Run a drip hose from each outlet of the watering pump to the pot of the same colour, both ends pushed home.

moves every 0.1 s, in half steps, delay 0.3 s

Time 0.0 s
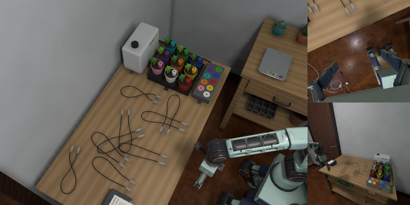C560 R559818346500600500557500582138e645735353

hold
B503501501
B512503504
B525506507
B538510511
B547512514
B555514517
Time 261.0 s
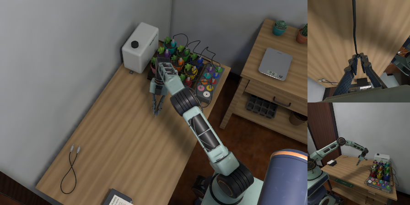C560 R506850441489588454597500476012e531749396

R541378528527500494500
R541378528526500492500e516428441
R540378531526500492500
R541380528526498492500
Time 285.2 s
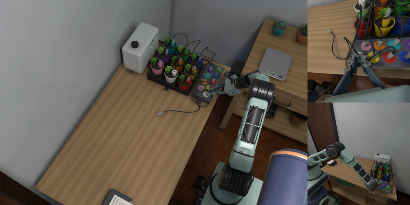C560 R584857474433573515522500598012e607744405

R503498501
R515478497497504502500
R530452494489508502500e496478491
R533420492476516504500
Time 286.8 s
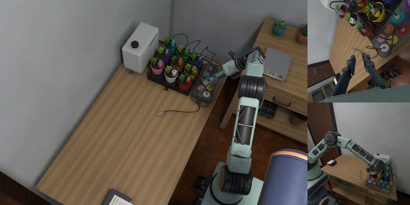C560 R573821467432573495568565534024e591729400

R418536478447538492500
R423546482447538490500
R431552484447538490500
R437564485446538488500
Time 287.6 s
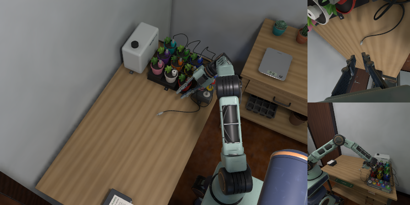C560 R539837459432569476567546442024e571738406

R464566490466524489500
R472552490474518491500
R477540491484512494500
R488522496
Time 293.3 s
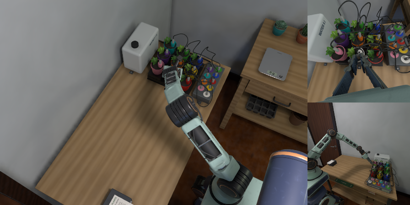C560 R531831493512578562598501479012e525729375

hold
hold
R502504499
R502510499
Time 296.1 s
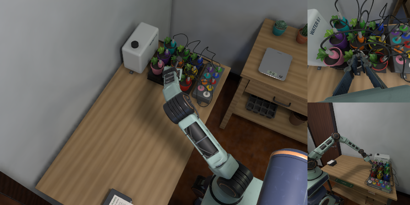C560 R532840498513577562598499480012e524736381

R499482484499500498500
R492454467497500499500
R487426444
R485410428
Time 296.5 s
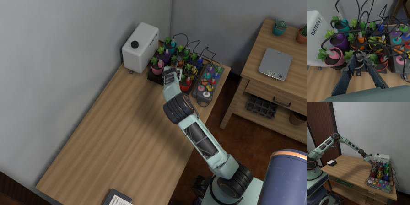C560 R532839498513576563598499480024e524736381

R481404414
R480406412500502500540
R480408412499502498540
R479408411499500498540
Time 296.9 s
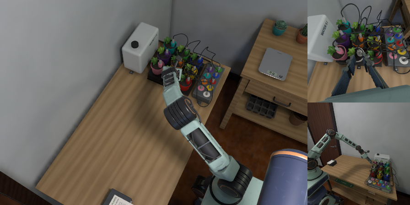C560 R530825488513577563598499481024e524725369

R481422421499502498540e512466407
R485434435500502500540e511476423
R488452453499502498533e510484443
R492466467e510490462
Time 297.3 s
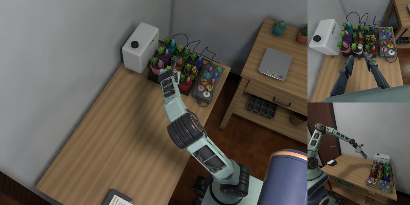C560 R525805469513577563598499481043e526712346

R496482483e505496479
R499496496500500500500e500500493
Re497502499
R498500501
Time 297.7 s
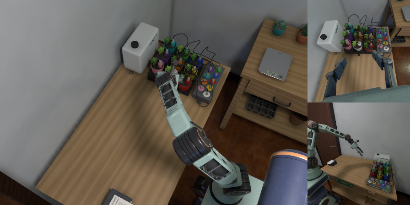C560 R522794457513577562598499480090e529708333

hold
R500500500
hold
hold
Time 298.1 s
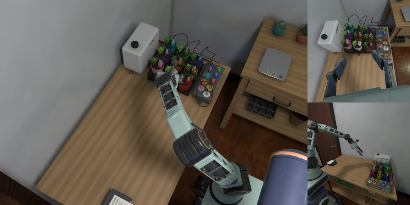C560 R522793457513577562598499480090e529708332

hold
hold
hold
hold
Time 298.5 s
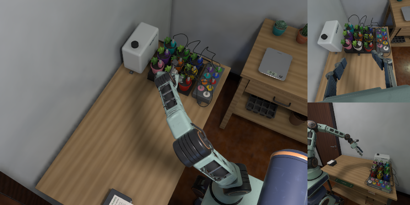C560 R522793457513577562598499480090e529708332

hold
hold
hold
hold
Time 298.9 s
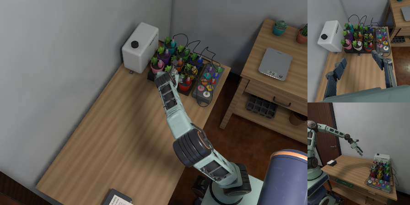C560 R522793457513577562598499480090e529708332

done
